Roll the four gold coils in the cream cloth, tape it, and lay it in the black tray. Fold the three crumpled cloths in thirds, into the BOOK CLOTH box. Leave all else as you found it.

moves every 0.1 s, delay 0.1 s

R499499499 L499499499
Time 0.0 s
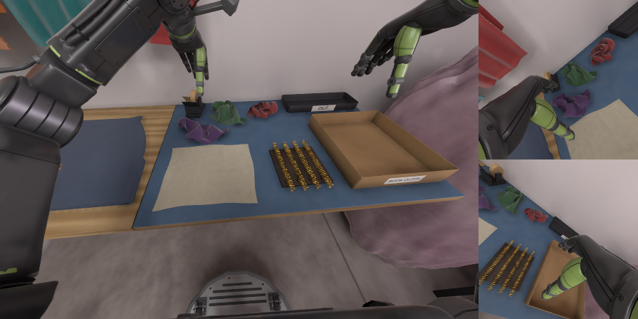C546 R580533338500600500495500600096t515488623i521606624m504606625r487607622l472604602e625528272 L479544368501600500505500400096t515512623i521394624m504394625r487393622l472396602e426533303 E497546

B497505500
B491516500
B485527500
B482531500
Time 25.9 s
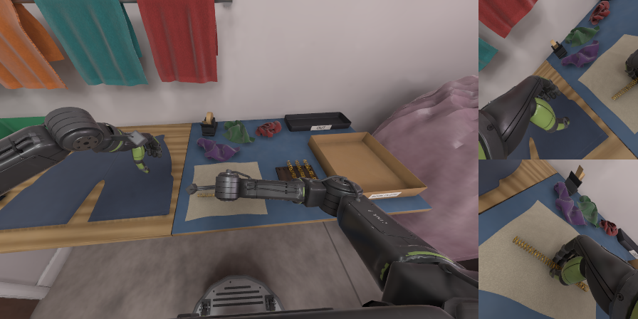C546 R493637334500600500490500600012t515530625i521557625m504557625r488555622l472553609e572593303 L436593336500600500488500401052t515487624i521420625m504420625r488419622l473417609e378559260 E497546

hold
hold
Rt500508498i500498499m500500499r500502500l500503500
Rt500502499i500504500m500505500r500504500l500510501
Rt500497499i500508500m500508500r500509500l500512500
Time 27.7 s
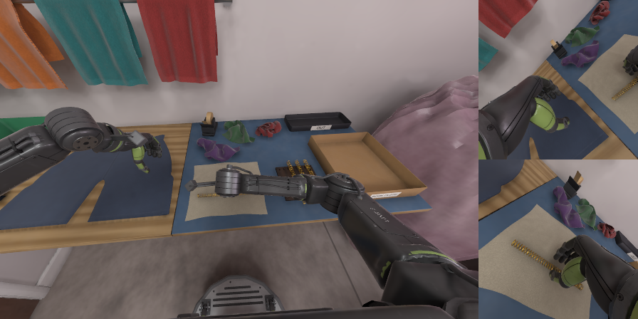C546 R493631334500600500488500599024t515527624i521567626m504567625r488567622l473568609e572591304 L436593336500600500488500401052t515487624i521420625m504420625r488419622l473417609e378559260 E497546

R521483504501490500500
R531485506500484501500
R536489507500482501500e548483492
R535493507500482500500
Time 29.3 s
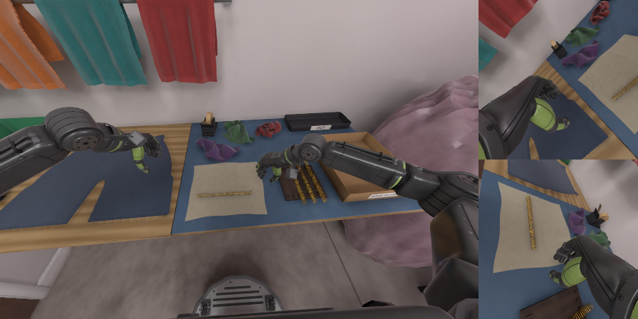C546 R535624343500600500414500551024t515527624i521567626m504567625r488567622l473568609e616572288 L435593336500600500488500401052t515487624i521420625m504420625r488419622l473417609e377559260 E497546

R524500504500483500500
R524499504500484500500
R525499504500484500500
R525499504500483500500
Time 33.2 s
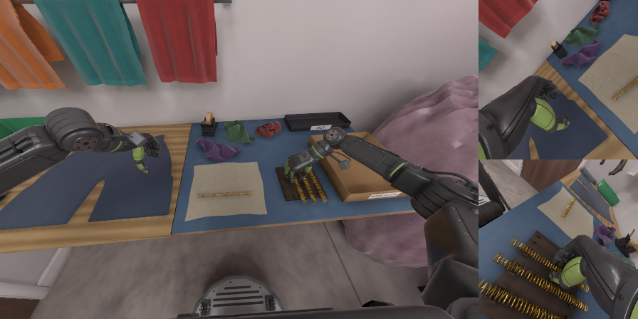C546 R565635349500600500401500488014t515526624i521555626m504555625r488555622l472559609e615575288 L435593336500600500488500401052t515487624i521420625m504420625r488419622l473417609e377559260 E497546

Rt500505499i500497499m500500499r500494500l500492500
Rt501510498i500494499m500500499
Rt501512498r500498499
Rm500499499r500497498
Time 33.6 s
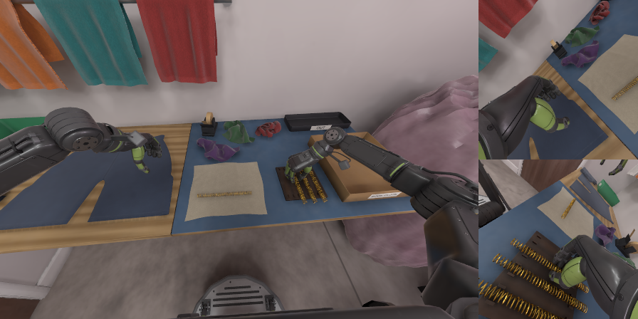C546 R565635349500600500401500487013t515526624i521553626m504554625r487552623l472551609e615575288 L435593336500600500488500401052t515487624i521420625m504420625r488419622l473417609e377559260 E497546

Ri499495498
Ri499494498
Rm500499500r501497499
hold
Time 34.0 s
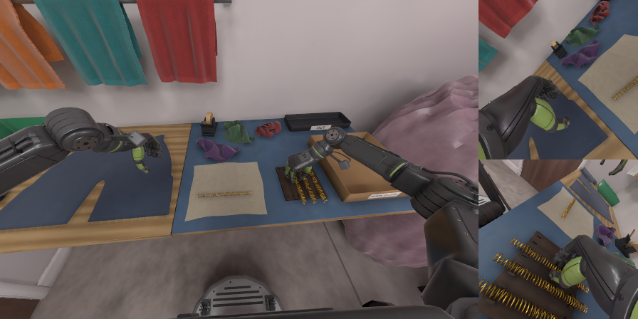C546 R565635349500600500401500487012t515527625i521554626m504554624r487552622l472550609e615575288 L435593336500600500488500401052t515487624i521420625m504420625r488419622l473417609e377559260 E497546

hold
hold
hold
R500497499
R500495499
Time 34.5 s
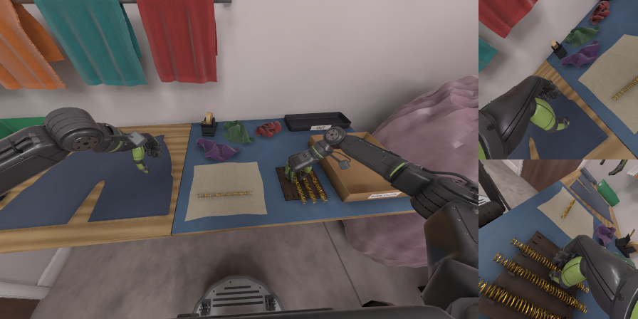C546 R565635349500600500401500487012t515527625i521554626m504554625r487552622l472550609e615575288 L435593336500600500488500401052t515487624i521420625m504420625r488419622l473417609e377559260 E497546

R500490500
R500485499
R500483499
R498484499500502500500
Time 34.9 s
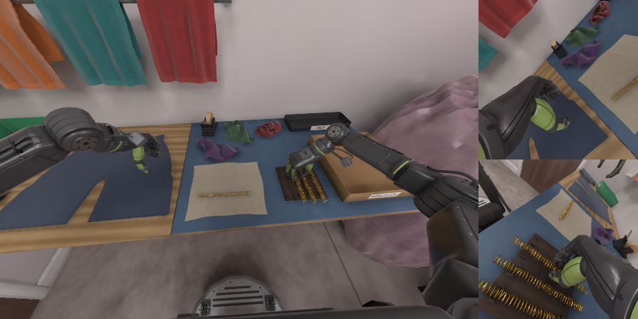C546 R565630349500600500401500488012t516527625i521554626m504554625r487551622l472550609e615574288 L435593336500600500488500401052t515487624i521420625m504420625r488419622l473417609e377559260 E497546

R491485498500505500500t499510498i500493497
R484485496500510500500
R477486494500514500500
R472489494501517500500
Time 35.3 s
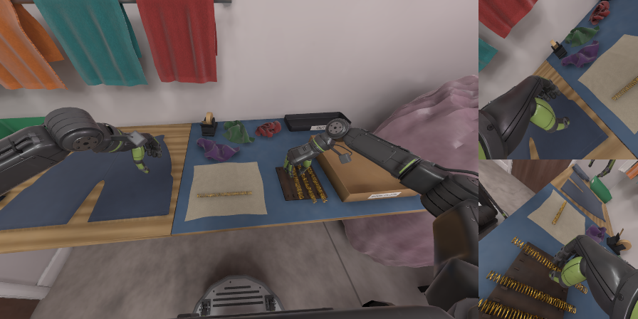C546 R560624348500600500400500498012t515527625i522553626m504554625r487551622l472550609e617572287 L435593336500600500488500401052t515487624i521420625m504420625r488419622l473417609e377559260 E497546

R471493495501518500500
R473495496500517500500e501495501
R475497497500516501500
R477499497500515501500
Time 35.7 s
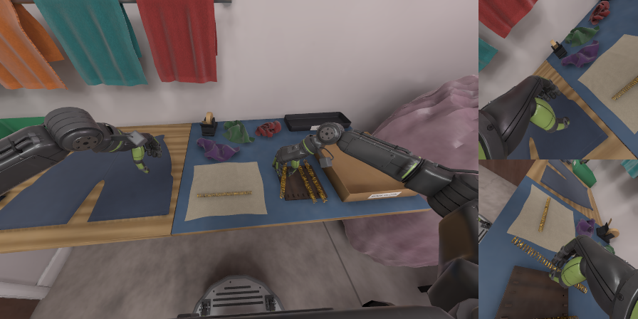C546 R548621347500600500403500524012t515527625i522553626m504554625r487551622l472550609e618570286 L435592336500600500488500401052t515487624i521420625m504420625r488419622l473417609e377558260 E497546

R478499497500515500500
R478499498500515500500
R479499497500515501500
R479499497500515501500
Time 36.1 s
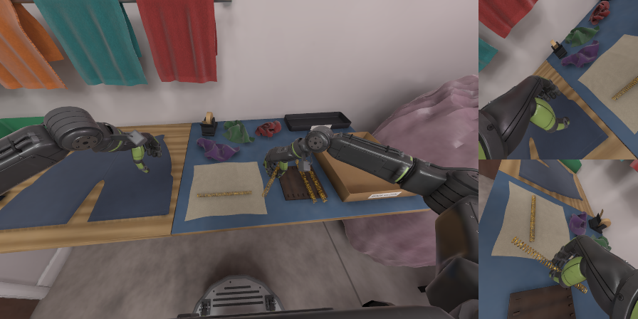C546 R538622346500600500411500545012t515527625i522553626m504554625r487551622l472550609e617569288 L435592336500600500488500401052t515487624i521420625m504420625r488419622l473417609e377558260 E497546

R479500497500515500500
R478500498500515500500
R478499498500515500500
R479500497500514500500
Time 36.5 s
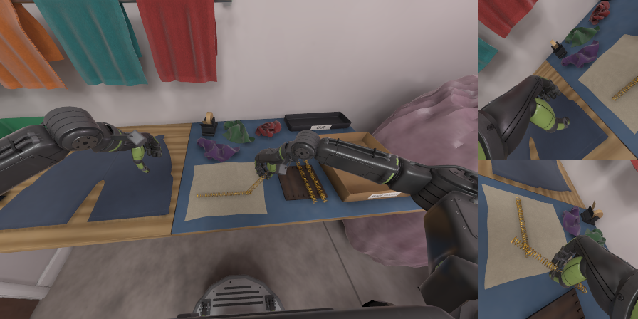C546 R529622345500600500423500563012t515527625i522553626m504554625r487551622l472550609e613570291 L435592336500600500488500401052t515487624i521420625m504420625r488419622l473417609e377558260 E497546

R479500497500515500500e484504512
R479500498500515500500e482504513
R479500498500515500500
R478501497500515501500
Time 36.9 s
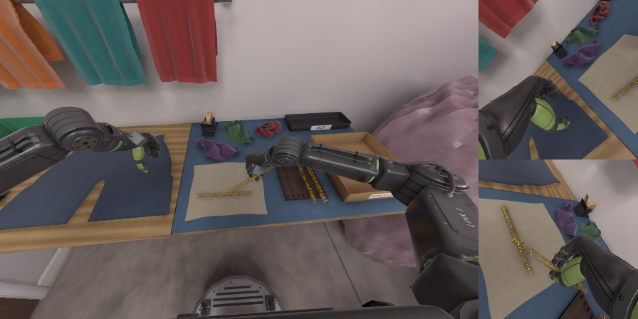C546 R520622345500600500438500579012t515527625i522553626m504554625r487551622l472550609e606572296 L435592336500600500488500401052t515487624i521420625m504420625r488419622l473417609e377558260 E497546

R477500497501515501500
R477501497500515500500
R476501497500514500500
R476502498500514500500
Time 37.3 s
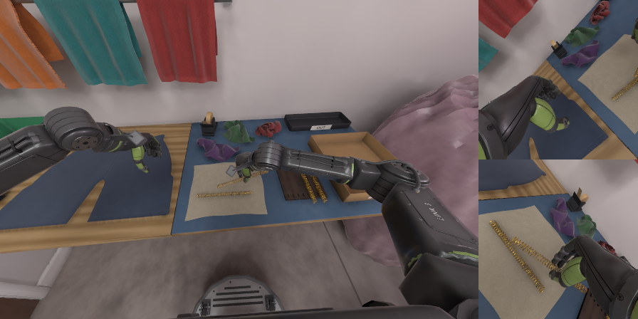C546 R510623344500600500457500590012t515527625i522553626m504554625r487551622l472550609e596577302 L435592336500600500488500401052t515487624i521420625m504420625r488419622l473417609e377558260 E497546

R477505497500514500500
R477508497500514500500
R479511497500512500500e470508506
R481512497500510500500
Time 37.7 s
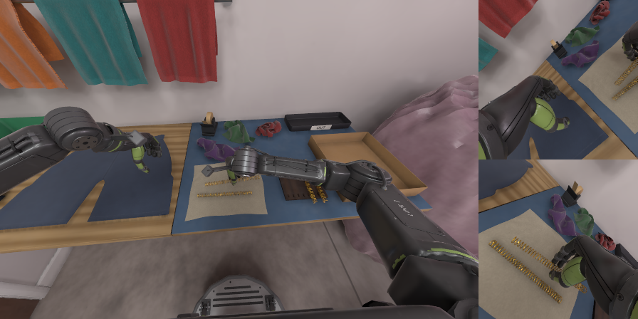C546 R499626343500600500477500597012t515527625i522553626m504554625r487551622l472550609e583581306 L435592336500600500488500401052t515487624i521420625m504420625r488419622l473417609e377558260 E497546

R486511498500508500500
R489509498500506500500
R493506499501504500500
R496503499501502500500
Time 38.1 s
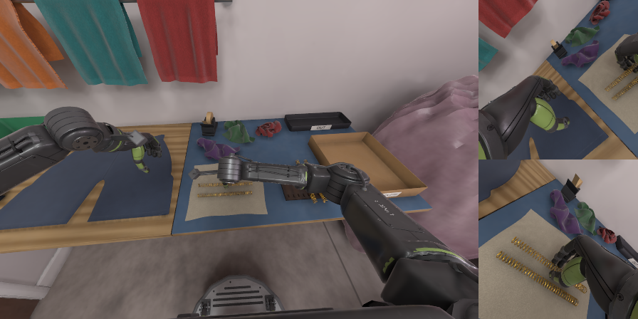C546 R493631343500600500488500599012t515527625i522553626m504554625r487551622l472550609e573584307 L436592336500600500488500401052t515487624i521420625m504420625r488419622l473417609e378558260 E497546

R499500499500501500500
hold
R501499499
Ri499493497m500501500
hold
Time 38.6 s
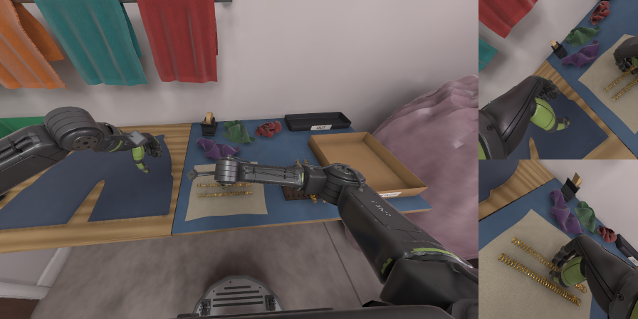C546 R492632343500600500489500599012t515527625i522553626m504554625r487551622l472550609e571585307 L436592336500600500488500401052t515487624i521420625m504420625r488419622l473417609e378559260 E497546

R501499500497500500500m500499499
R501499500494500500500
R501499501489499500500
R501499501484499499500
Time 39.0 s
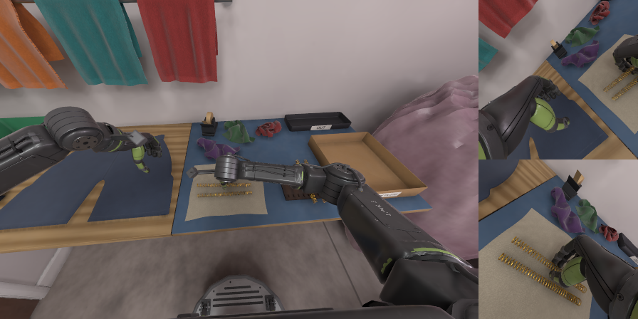C546 R492632343500600496489504599012t515527625i521553625m504554624r487551622l472550609e570585307 L436592336500600500488500401052t515487624i521420625m504420625r488419622l473417609e378559260 E497546

R501499502483499499500
R500500501484499500500
R501500500485499500500
R501500500487499500500
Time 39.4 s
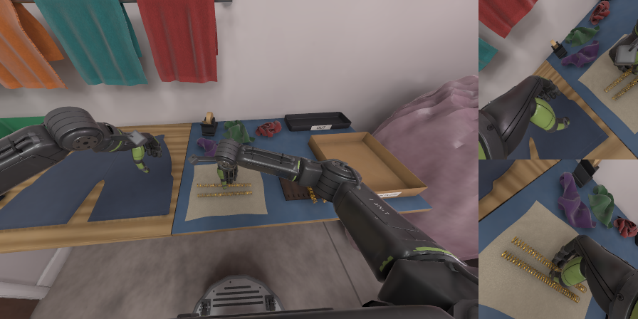C546 R492632343501596472488528595012t515527625i521553625m504554624r487551622l472550609e567583308 L436592336500600500488500401052t515487624i521420625m504420625r488419622l473417609e378558260 E497546

R501500499489499499500e490494503
R501501499490499499500
R501501499492499500500
R501502498495500500500
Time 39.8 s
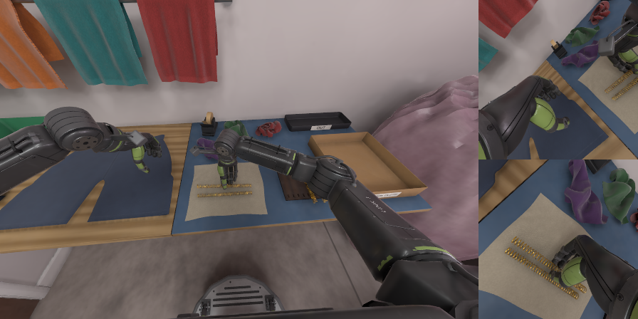C546 R492633342502590456487544589012t515527625i521553625m504554624r487551622l472550609e564582309 L436592336500600500488500401052t515487624i521420625m504420625r488419622l473417609e378558260 E497546

R501502497497500500500
R501502497498500500500
R501503497
R501504498
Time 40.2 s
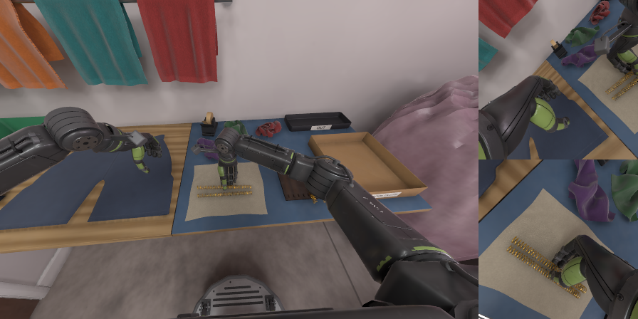C546 R492634342503587450487550586012t515527625i521553625m504554624r487551622l472550609e562582308 L436593336500600500488500401052t515487624i521420625m504420625r488419622l473417609e378559260 E497546

R501505498
R501503498
hold
R501499499
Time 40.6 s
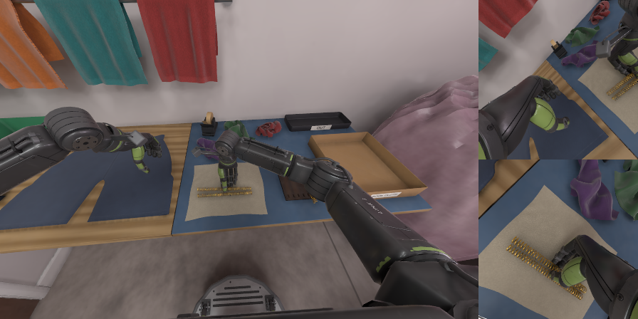C546 R492636341503587450487550586012t515527625i521553625m504554624r487551622l472550609e562583308 L436593336500600500488500401052t515487624i521420625m504420625r488419622l473417609e378558260 E497546

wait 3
Rt500507498i499495498
R501498499t500502500i500499500m500500501r500499500
R501497499t500499500i500501500m500501500r500501500l500501500
R501497500t500497500i500503500m500504500r500504500l500504500
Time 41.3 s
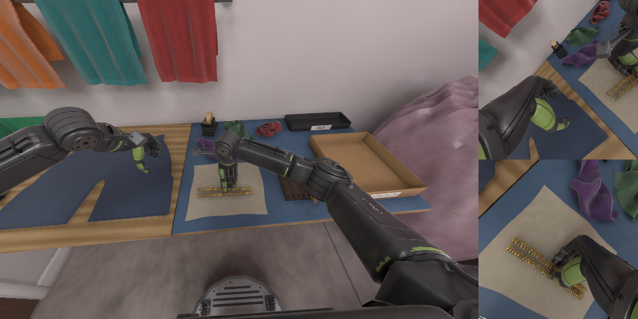C546 R492636341503587450487550586013t515526625i521554626m504554625r487551622l472550609e562583308 L436593336500600500488500401052t515487624i521420625m504420625r488419622l473417609e378559260 E497546

R501496500t500495500i500506500m500507500r500506500l499507500
R501494500t500496499i500512499m500510500r500515500l500515500
R500489500t500501500i500510500l500511500
R501486500t500505500i500506500m500505501r500508499l500508500
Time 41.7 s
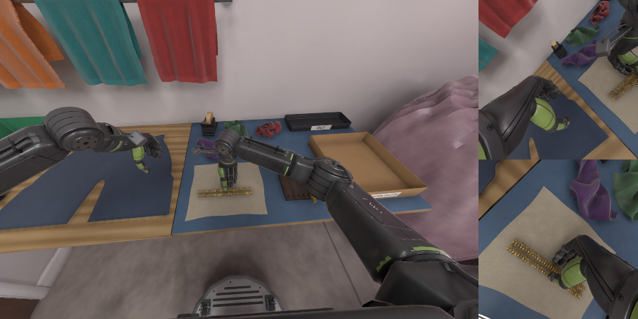C546 R492634341503587450487550586024t515522625i521560625m504561625r487558622l472558609e562583308 L436593336500600500488500401052t515487624i521420625m504420625r488419622l473417609e378559260 E497546

R501484500m500502501r500503499l500505500
R503484501500499500500t500504500
R508485502502496500500
R515487501505493500500
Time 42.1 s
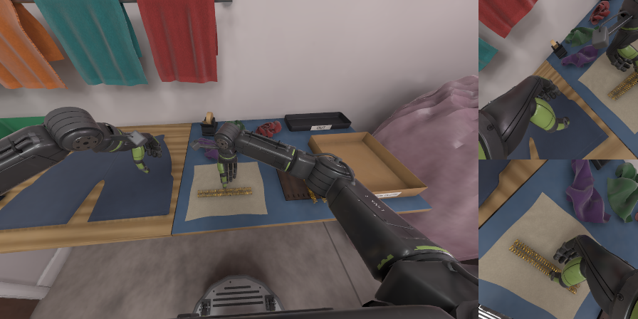C546 R493628342503587450486550586025t515526625i521566625m504566625r487567621l472568609e563580309 L436593336500600500488500401052t515487624i521420625m504420625r488419622l473417609e378559260 E497546

R524488501508490500500
R530489501509487500500
R533492502509485500500
R533495502508484501500e536495493
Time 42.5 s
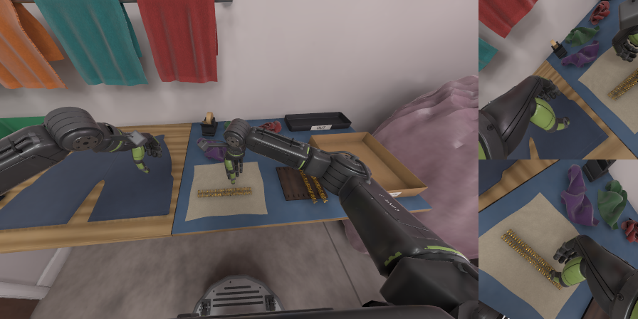C546 R502624343510591460474541587024t515527625i521566625m504566625r487567621l472568609e573578309 L436593336500600500488500401052t515487624i521420625m504420625r488419622l473417609e378559260 E497546

R530497501506485502500
R527498501505486502500
R526500501504487502500
R525499501504487503500
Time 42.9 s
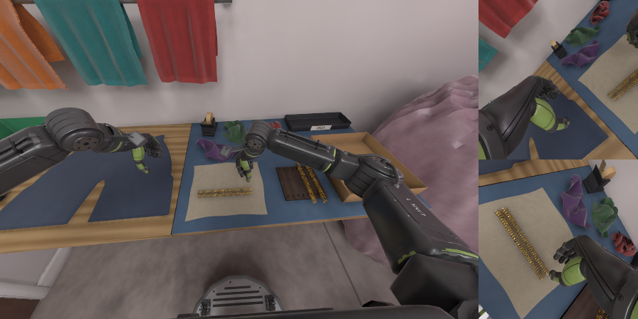C546 R515623344515595473454531583023t515527625i521566625m504566625r487567621l472568609e587577305 L435593336500600500488500401052t515487624i521420625m504420625r488419622l473417609e377559260 E497546

R525499501504487503500
R525499500503486503500
R525499501503486504500
R524499501503486504500
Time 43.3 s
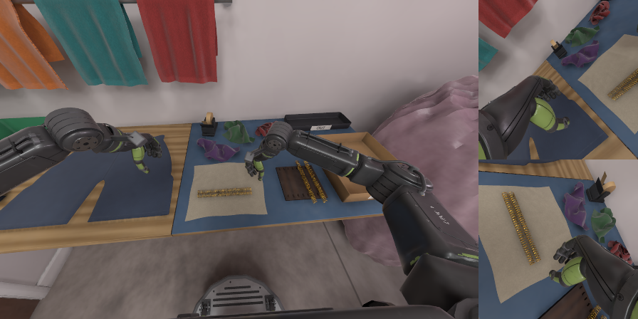C546 R525623345516597481437525573023t515527625i521566625m504566625r487567621l472568609e599577300 L435593336500600500488500401052t515487624i521420625m504420625r488419622l473417609e377559260 E497546

R525500501503486503500
R525500501503486503500
R524499501503486504500
R525499501502486504500
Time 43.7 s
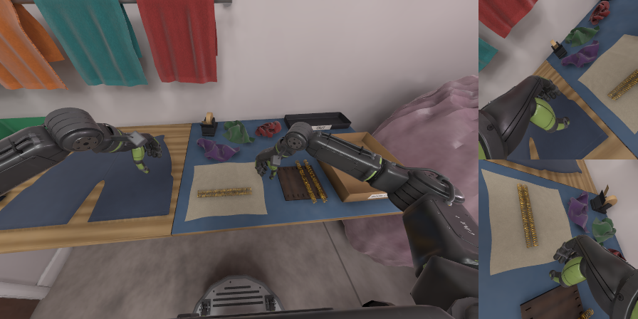C546 R535623346514598489421518559023t515527625i521566625m504566625r487567621l472568609e608577293 L435593336500600500488500401052t515487624i521420625m504420625r488419622l473417609e377559260 E497546

R525500501502485504500
R524499501502485504500
R524500501502485503500
R525500501502485503500
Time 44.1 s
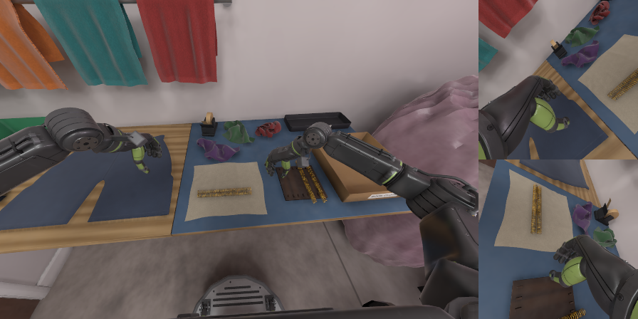C546 R546623347510599495409511541023t515527625i521566625m504566625r487567621l472568609e614577288 L435593336500600500488500401052t515487624i521420625m504420625r488419622l473417609e377559260 E497546

R526500501501486503500e508495494
R526500502500486503500
R526500502500485503500
R526502501501485503500
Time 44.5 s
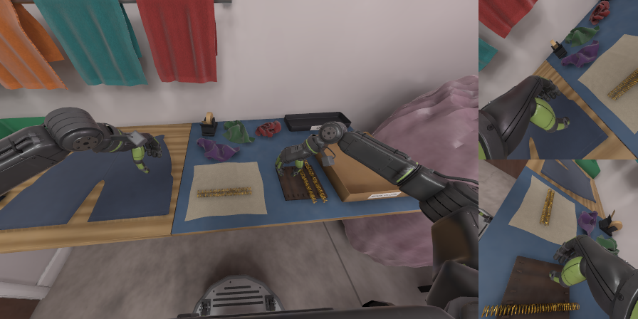C546 R556623348506600499402506521023t515527625i521566625m504566625r487567621l472568609e618575285 L435593336500600500488500401052t515487624i521420625m504420625r488419622l473417609e377559260 E497546

R526505502501486502500
R525508502500487502500
R521509502500489502500
R518509501500491501500
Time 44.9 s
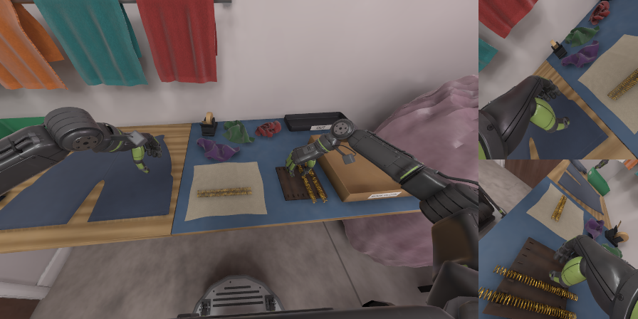C546 R567625349502600500400502500023t515527625i521566625m504566625r487567621l472568609e617576284 L435593336500600500488500401052t515487624i521420625m504420625r488419622l473417609e377559260 E497546

R515507501500492501500
R512505501500494501500
R507503500500496500500
R504501499500498500500
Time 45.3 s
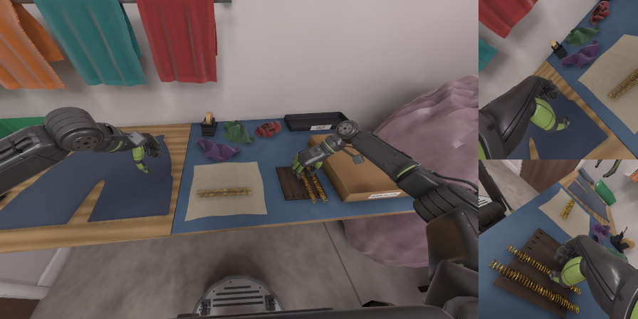C546 R574629350500600500401500488023t515527625i521566625m504566625r487567621l472568609e616577285 L435593336500600500488500401052t515487624i521420625m504420625r488419622l473417609e377559260 E497546

R502499499500499500500
R501499499
hold
hold
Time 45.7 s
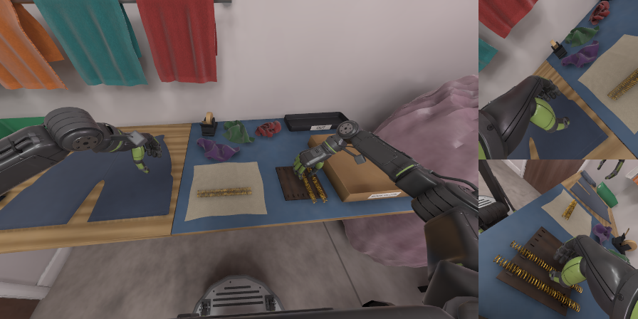C546 R575630350500600500401500486023t515527625i521566625m504566625r487567621l472568609e616577286 L435593336500600500488500401052t515487624i521420625m504420625r488419622l473417609e377559260 E497546

R500500499
R500501499
R500503499
R500504499
R501505499
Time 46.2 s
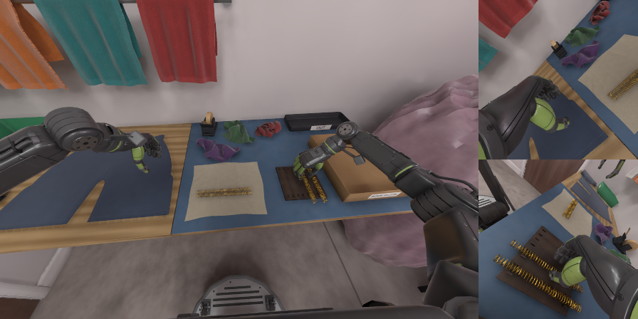C546 R575631350500600500401500486023t515527625i521566625m504566625r487567621l472568609e615578286 L435593336500600500488500401052t515487624i521420625m504420625r488419622l473417609e377559260 E497546

R501505499
R500505499500501500500
R500505499
R500504499
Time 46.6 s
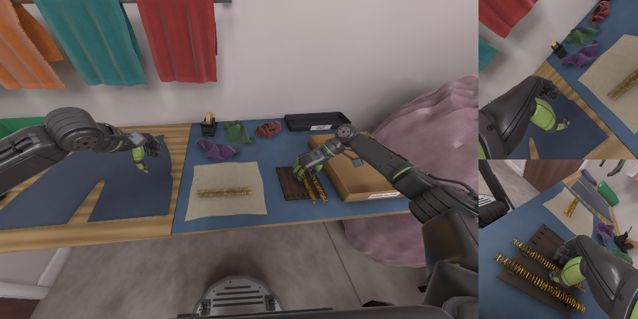C546 R575633350500600500401500487024t515527625i521566625m504566625r487567621l472568609e615579286 L435593336500600500488500401052t515487624i521420625m504420625r488419622l473417609e377559260 E497546

R500502499
hold
Rt500500499
hold
hold
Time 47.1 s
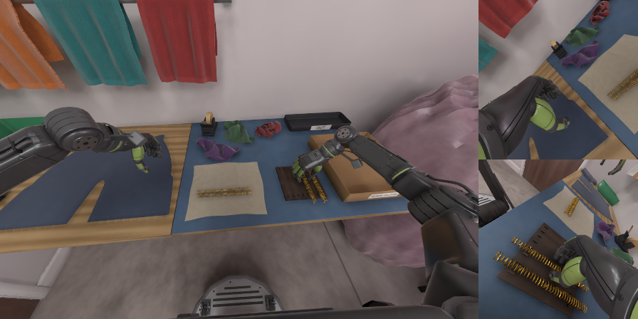C546 R575634350500600500401500487024t515527625i521566625m504566625r487567621l472568609e615579286 L435593336500600500488500401052t515487624i521420625m504420625r488419622l473417609e377559260 E497546

Ri500495500m500495500r500496500l500495500
Rt500499500
Ri500495500m500494500r500496500l501495500
Ri500495500m500494500r500496500l501495500
